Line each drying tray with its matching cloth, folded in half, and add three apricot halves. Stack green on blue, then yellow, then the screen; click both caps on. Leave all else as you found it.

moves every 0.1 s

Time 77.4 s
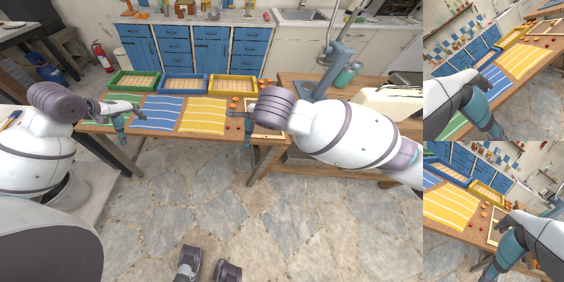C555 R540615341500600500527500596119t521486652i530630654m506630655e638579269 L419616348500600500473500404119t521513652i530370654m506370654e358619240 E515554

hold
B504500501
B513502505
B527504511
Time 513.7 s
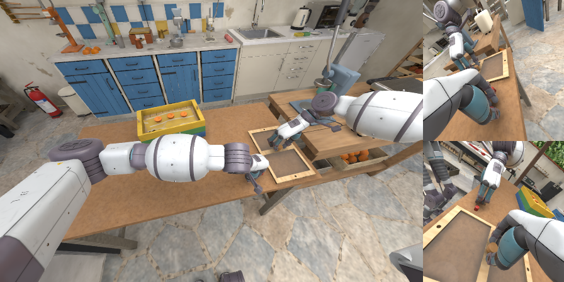C551 R587642356500600500401500485026t521532654i530577655m506579654e665551273 L546646319500600500419500442012t522459654i530425654m506428656e409591304 E488550

Ri499500500m500496500 L500501500i500505500
Ri500501500m500496501 Li500505500
Rm500496501 Li500505500
Rm500495500 Li500505500
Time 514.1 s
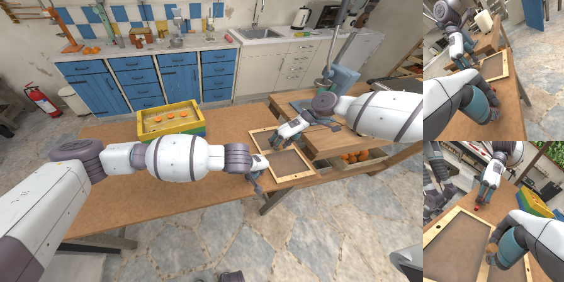C551 R587642356500600500401500485024t521531654i530577655m506574655e665551273 L546646319500600500419500442010t521460654i530431655m506427654e409591304 E488550

Rm500494500 Lt500495499i499502499
Rm500494500 Lt501488497i499505498m500503499
Rt500506499i500497499m500499499 Lt501488497
Rt501512498i500493498m500498498 Lt500491497i500503498m500505498
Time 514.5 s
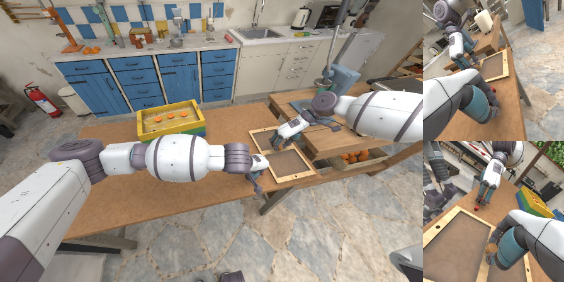C551 R587642356500600500401500485021t521532654i530576655m506570655e665551273 L546646319500600500419500442002t523454653i529437653m506426655e409591304 E488550

Rt501514497i500492498 Lt499493498i500503499m500507497
Rt501514497i499491498m500496498
Rt501515496i499490497m500495498 Li500502499
Rt501516495i499489496m500495497
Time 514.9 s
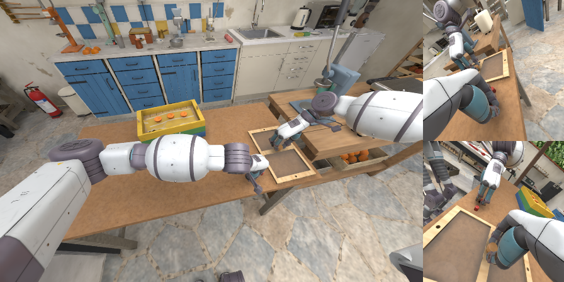C551 R587642356500600500401500485017t521534653i530575655m506570654e665551273 L546646319500600500419500442002t523454653i529438653m505427655e409591304 E488550

Rt501516496
Rm500496498
hold
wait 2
Lt498494498i500502500m501507497
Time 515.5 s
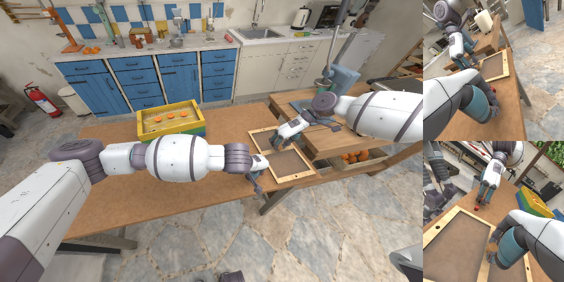C551 R587642356500600500401500485017t521535653i530575654m505569654e665551273 L546646319500600500419500442002t523454653i530437652m505427655e409591304 E488550

hold
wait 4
Rm501497499
hold
Lt497493498
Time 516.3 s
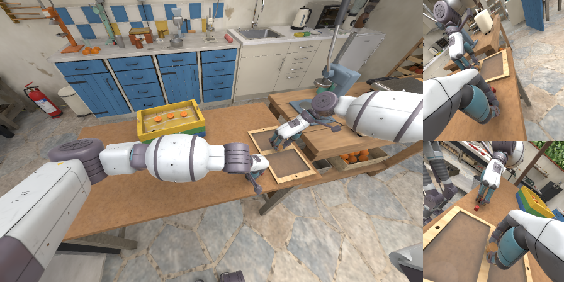C551 R587642356500600500401500485017t521535653i530575654m506569654e665551273 L546646319500600500419500442002t523455653i530438653m506427655e409591304 E488550

hold
hold
hold
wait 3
Lt498497499i500501500m500504499
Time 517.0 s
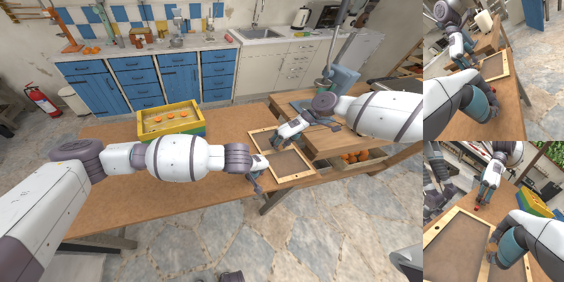C551 R587642356500600500401500485017t521535653i530575654m506569654e665551273 L546646319500600500419500442002t522455653i530438653m506427655e409591304 E488550

Lt500500499i500501500m500501500
Lt500501500i500499500m500499500
hold
Lt500501500i500498500m500499500
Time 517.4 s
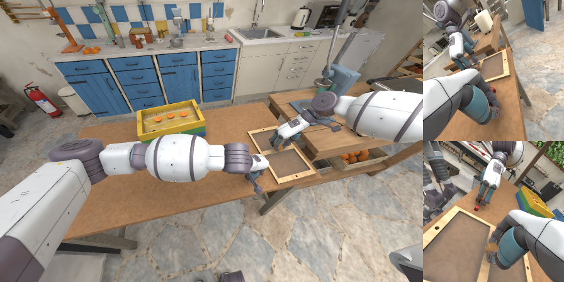C551 R587642356500600500401500485017t521535653i530575654m506569654e665551273 L546646319500600500419500442005t522457653i530437653m506425655e409591304 E488550

Li500498500m500499500
Rt501516496i500488496m500498499 Lt500505500i500494500m500495499
Lt499508500i500486501m500492499
Lt499506500i500486501m500495500
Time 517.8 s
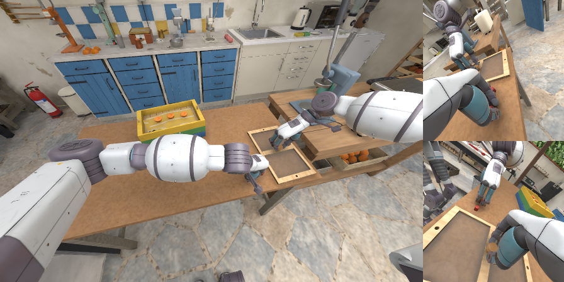C551 R587642356500600500401500485017t521535653i530575654m506569654e665551273 L546646319500600500419500442015t522461653i530430653m506420654e409591304 E488550

Li500490501
Li500496501m500501500
hold
Lm500501500
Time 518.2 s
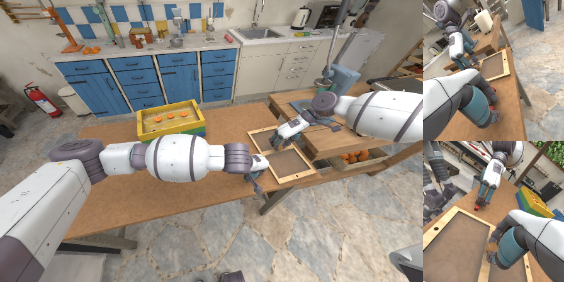C551 R587642356500600500401500485017t521535653i530575654m506570654e665551273 L546646319500600500419500442024t521464653i530420655m506419654e409591304 E488550

hold
hold
hold
hold
hold
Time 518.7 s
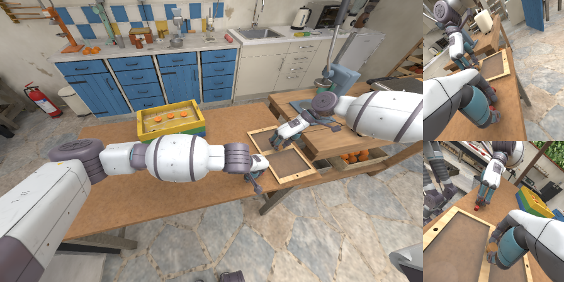C551 R587642356500600500401500485017t520535653i530575654m506570654e665551273 L546646319500600500419500442024t521464653i530420655m506419654e409591304 E488550

L500500501
L499500501
L498500502
L498500503
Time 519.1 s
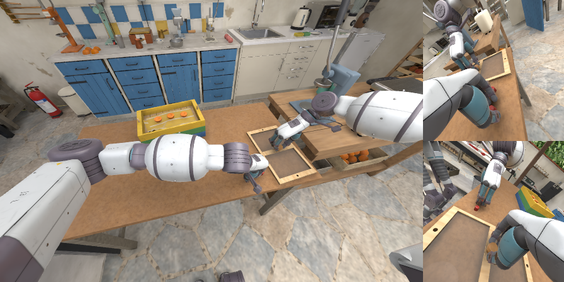C551 R587642356500600500401500485017t520535653i530575654m506570654e665551273 L546646319500600500419500442024t521464653i530420655m506419654e409591304 E488550

L498500503
L499500502
hold
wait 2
Lt500498500i500504500m500503500
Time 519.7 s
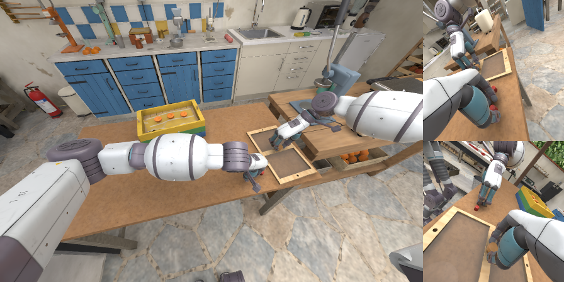C551 R587642356500600500401500485017t520535653i530575654m506570654e665551273 L545646320500600500419500442024t521464653i530420655m506419654e408590304 E488550

Rt503516496m500498500 Lt500496500i500505500m500505500
Li500505500m500505500
Lt500497501i500505500m500505500
Lt500497500i500505500m500505500
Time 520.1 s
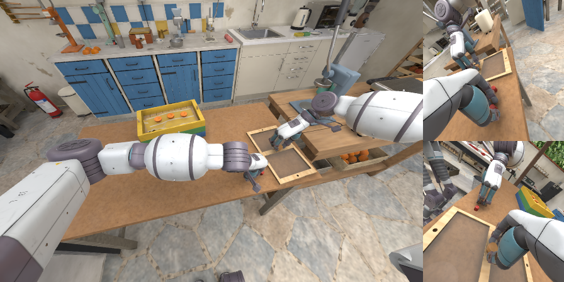C551 R587642356500600500401500485017t520535653i530575654m506570655e665551273 L545646320500600500419500442014t522461653i530426655m506425655e408590304 E488550

Lt500496500i500506500m500505500
Lt500499500i500506500m500501500
Li500506500
Lt500491498i500505498m500504498
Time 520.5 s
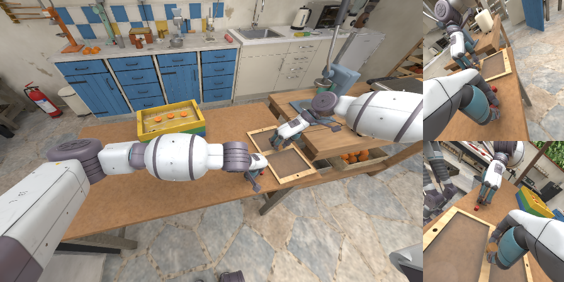C551 R587642356500600500401500485017t520535653i530575654m506570655e665551273 L545646320500600500419500442009t522460654i530433655m506427655e408590304 E488550

Lt501484495i500507496m500507497
Lt502482494i500507496
Lt501484495i500507497m501509497
hold
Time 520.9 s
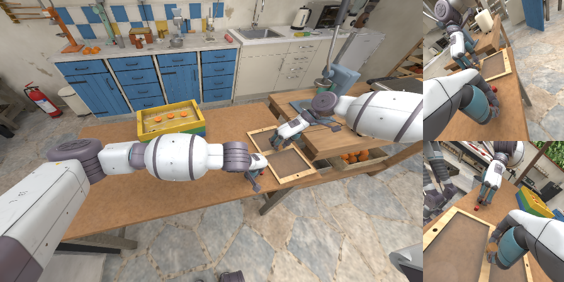C551 R587642356500600500401500485017t520535653i530575654m506570655e665551273 L545646320500600500419500442003t522455652i530436653m505427655e408590304 E488550

Lt500487496m501510496
L500500500
hold
hold
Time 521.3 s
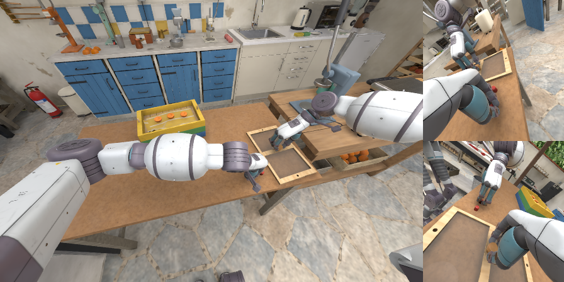C551 R587642356500600500401500485017t520535653i530575654m506570655e665551273 L545646320500600500419500442003t522455652i530437653m505427655e408590304 E488550

hold
hold
hold
Rt504516496 Li499504499m501511495
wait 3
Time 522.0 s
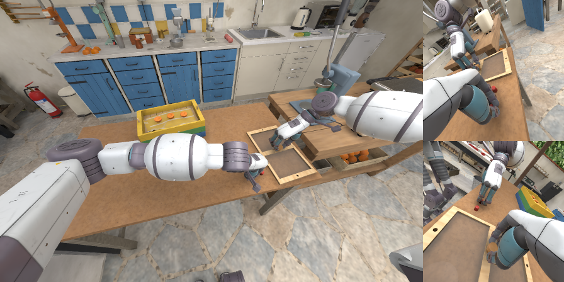C551 R587642356500600500401500485017t521535653i530575654m506570655e665551273 L545646320500600500419500442003t522455653i530437653m505427655e408590304 E488550

L500499500
R500499500 L500498500
R500497500 L500495501
R500496500 L500493500
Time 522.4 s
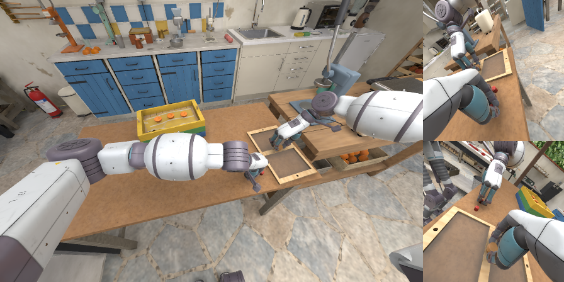C551 R587642356500600500401500485017t521535653i530575654m506570655e665551273 L545645320500600500419500442003t522455653i530437653m505427655e408590304 E488550

R500495500 L500491500
R500495499 L500491499
R500495500 L499490500
R500494500 L498490500e498492503
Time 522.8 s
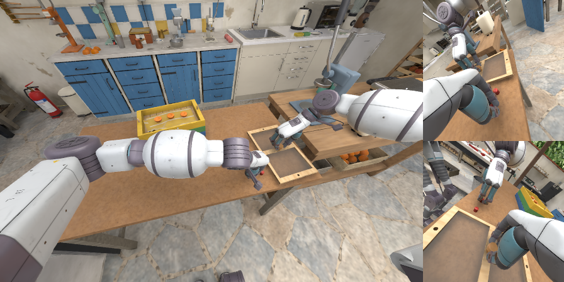C551 R587640356500600500401500485017t521535653i530575654m506570655e666550272 L545641320500600500419500442003t522455653i530437653m505427655e408588305 E488550

R500493500t504518495i499486495 L494489501500499500500e494491501
R500492500t504521494i499484494m501497499 L490488502500498500500e491491500
R500492499t504523493i499483493m501496498 L487487502500497500500e488492498
R500492499 L485486502500496500500t499487495i500503498m501512494e487493497
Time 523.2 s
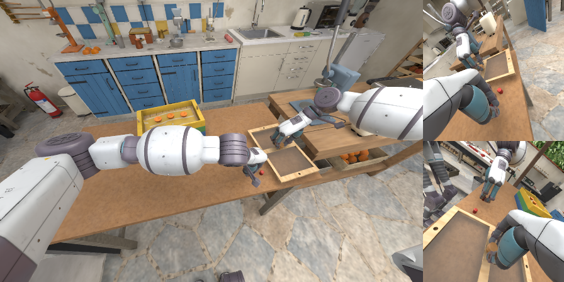C551 R587637356500600500401500485016t521535653i530575654m506570655e666549272 L542637321500600500420500440003t522455653i530437653m505427655e405585305 E488550

R500491500 L484485502500496500500e486492497
R500492500 L484486502499496500500e486492497
R500492500 L485486502499497500500e487491497
R500491500 L485486503500497500500e487491496
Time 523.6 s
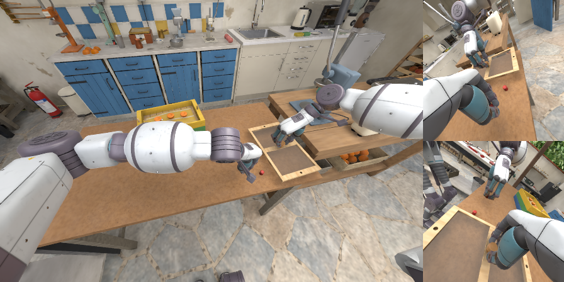C551 R587634356500600500401500485016t521536653i530575654m506570655e666549271 L536631321500600500424500436003t522456652i530437653m505428655e399582304 E488550

R500492500 L485487502500497500500e487491496
R499493500 L486488502500497500500
R500495500 L489491502500497500500
R500496500 L494494501t497487496i499501500m501512494
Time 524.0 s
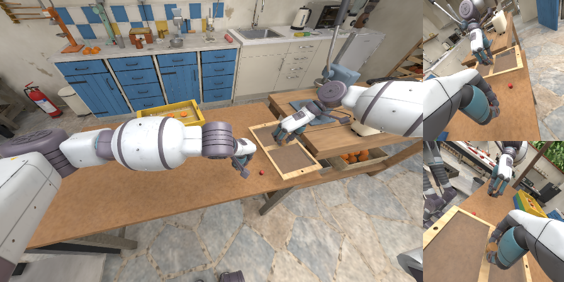C551 R587631356500600500401500485016t521536653i530575654m506570655e667548271 L530626323501600500426501433001t524455652i530438652m505428655e395579302 E488550

hold
hold
L500500500
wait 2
R499499500 L498499500
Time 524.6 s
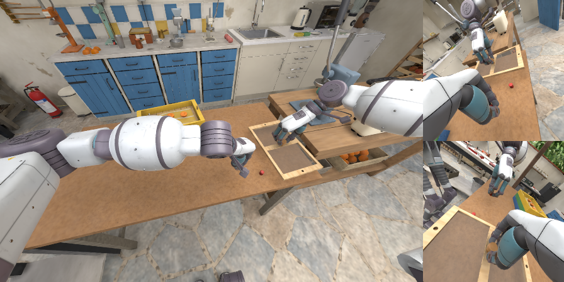C551 R587631356500600500401500485016t521536653i530575654m506570655e666548271 L530625323501600500427500432001t523455652i529437653m505428655e394579302 E488550

R499498500 L496498500t496488496i500501500m501513494
R498494501 L491495501500499500500
R497490501500501500500 L485492501500498500500
R494487501500502500500 L478489501500497500500
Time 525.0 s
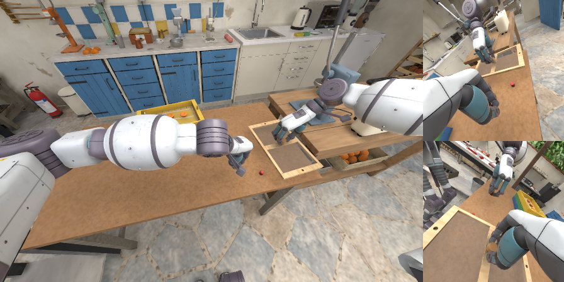C551 R586629356500600500401500486016t521536653i530575654m506570655e666548271 L526624323501600500427500431001t523455652i529437653m505428655e391577300 E488550

R493485501500503500500 L473487501500497501500
R493483501500503500500 L471486501500496501500e475486488
R494483502500503500500 L471486502500496500500e475485486
R494484502500502500500 L471486501500497500500t495488496m502513494
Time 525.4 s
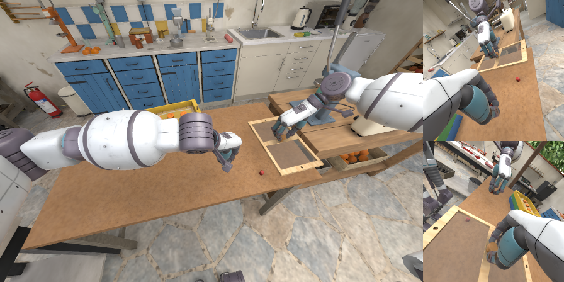C551 R583623357500600500401500490016t521536653i530575654m506570655e667547270 L515618323500600500431500428001t523455652i529438653m505428655e381573296 E488550

R493484502500502500500 L471485502500497500500
R493483502500503500500 L471486501499497501500
R493483502500503500500 L471486501499496501500
R494483501500503500500 L471486501500496500500
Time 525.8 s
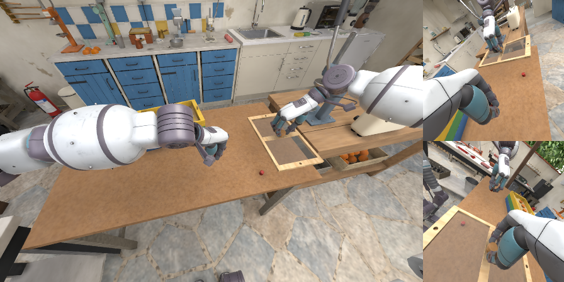C551 R581616357500600500400500494016t521536653i530575654m506570655e667546270 L503613324500600500434500425002t522455652i529438653m505428655e372568289 E488550

R493484501500503500500 L471486502500496500500e477485481
R492484502500503500500 L470486502500496500500
R490485503500503500500 L470486503500496501500
R486487504500505501500 L468489504500496501500
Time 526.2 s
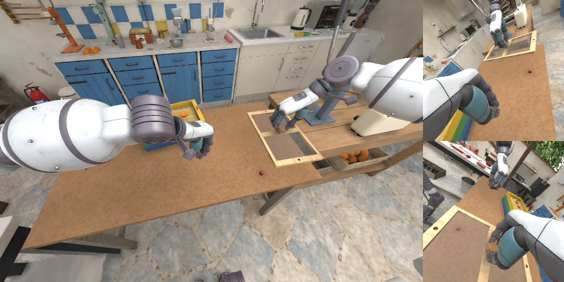C551 R578610358500600500400500498016t521536653i530575654m506570655e666545271 L492607325500600500439500421002t522455652i529438653m505428655e362563280 E488550

R481488506500507501500 L466490507500495500500
R476491507500509500500 L462491510500494500500
R471492508500510500500 L460492511499494500500e478487471
R469494508500511500500 L459493512500494501500t494487496i500499500e479487471
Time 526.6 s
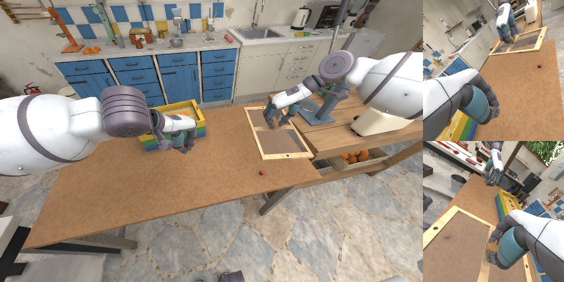C551 R569606361500600500400500509016t521536653i530575654m506570655e665546275 L477603328500600500445500417002t522455652i529438653m505428655e353559269 E488550

R469494509500511500500 L460494512500493500500e481489471
R469494509500511500500e493499515 L461494512500493500500
R468494509501511501500t505522493i499482493m500497499e490498518 L460493512500493500500
R469493509501511501500 L460493512500493501500
